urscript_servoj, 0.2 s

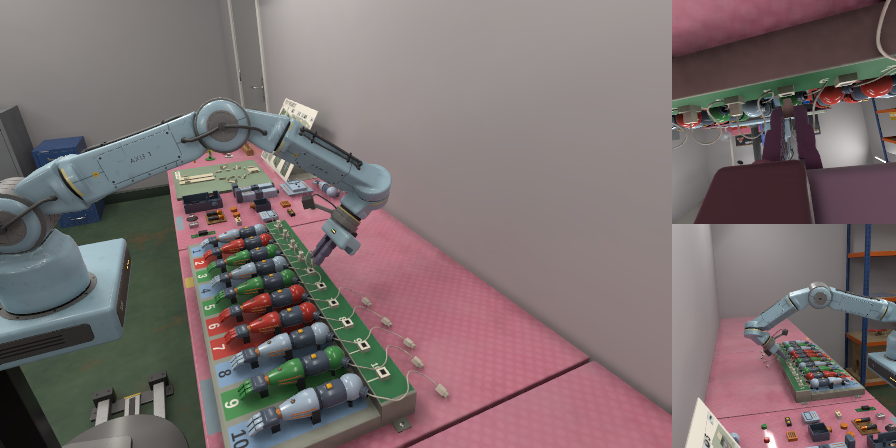R joints 5 67 -11 58 -42 123 -58, 591 -115 56, -70 -2 -71, 3 -100 0, 11. Torso joints 512. Base. Camera 360 -822 492, 33 84 -44, 92 -38 -3
servoj([0.0806, 1.1625, -0.1975, 1.0179, -0.7384, 2.1440, -1.0046])
rq_move(217)
set_torso([0.512])
set_base([0.000, 0.000, 0.0000])

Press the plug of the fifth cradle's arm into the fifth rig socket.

servoj([0.0804, 1.1466, -0.1961, 1.0631, -0.7160, 2.0973, -0.9774])
rq_move(255)
set_base([0.000, 0.000, 0.0001])
